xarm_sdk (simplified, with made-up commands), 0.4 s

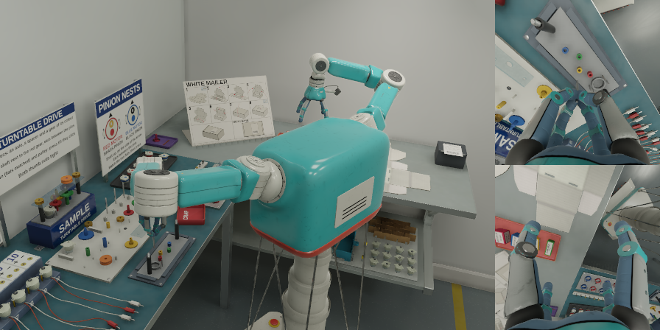R 340 -374 243, 1 1 -100, 0 100 1, 126, tips 0 -73 123, 72 0 123, 0 72 123, -72 0 123. L 278 439 91, 0 0 -100, -86 -52 0, 0, tips 0 6 123, 6 0 123, 0 -7 123, -6 0 124. Base. Camera -705 1066 925, 62 -64 -46, -70 -71 5
right.set_servo_cartesian([340.1, -374.5, 243.4, 179.2, 0.4, 180.0])
right.set_gripper_position(850)
right.move_thumb(0.0, -72.6, 123.2)
right.move_index(72.4, 0.0, 123.3)
right.move_middle(0.0, 72.4, 123.3)
right.move_ring(-72.4, 0.0, 123.3)
left.set_servo_cartesian([278.2, 439.1, 91.3, -179.9, -0.1, -59.0])
left.set_gripper_position(0)
left.move_thumb(0.0, 5.5, 122.6)
left.move_index(6.4, 0.0, 123.4)
left.move_middle(0.0, -7.5, 122.7)
left.move_ring(-6.3, 0.0, 123.5)
base.move(0.0, 0.0, 0.0)

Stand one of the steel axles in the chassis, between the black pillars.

right.set_servo_cartesian([340.3, -374.5, 243.3, 179.2, 0.4, 180.0])
left.set_servo_cartesian([254.3, 438.0, 85.0, -180.1, -0.5, -59.0])
left.move_thumb(0.0, -5.1, 116.3)
left.move_index(-10.6, 0.0, 112.2)
left.move_middle(0.0, 8.5, 112.8)
left.move_ring(10.9, 0.0, 112.3)
